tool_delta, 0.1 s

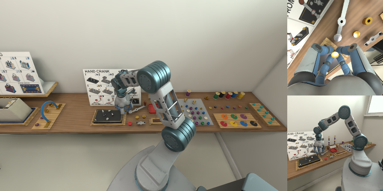R -138 669 517, 0 100 0, -4 0 -100, 17, tips 0 -18 156, 18 0 156, 0 18 157, -18 0 156. Base. Head -43 45. Camera 742, 0 71 71, 100 0 0

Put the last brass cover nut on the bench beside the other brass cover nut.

R526514513499500546485t500523487i468500478m500465476r534500478
